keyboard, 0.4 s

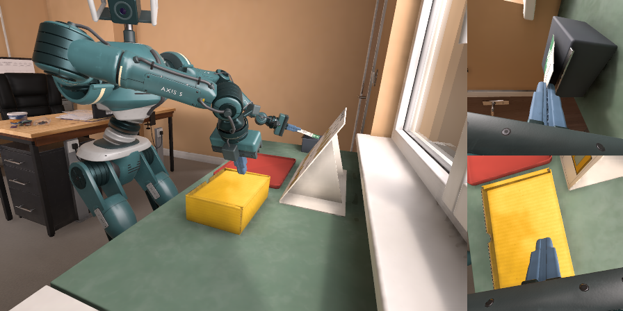R 29 234 632, 19 86 47, 91 1 -40, 0. L 355 276 1370, 97 24 -7, -23 97 10, 0. Base. Camera 380, 1 30 95, 100 -3 0

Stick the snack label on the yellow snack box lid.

L> a10 r39 w4 i3 j7 x1
